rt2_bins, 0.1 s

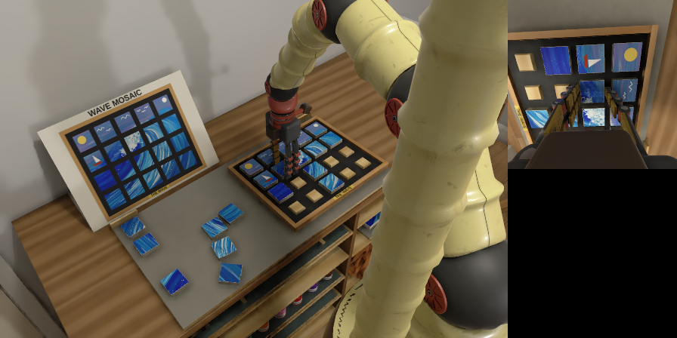R 682 -2 52, 0 -1 -100, 95 32 -1, 53. Base. Camera -160 341 940, 68 -20 -70, -33 -94 -5

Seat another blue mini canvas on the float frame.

0 128 129 135 128 128 128 153 128 128 128
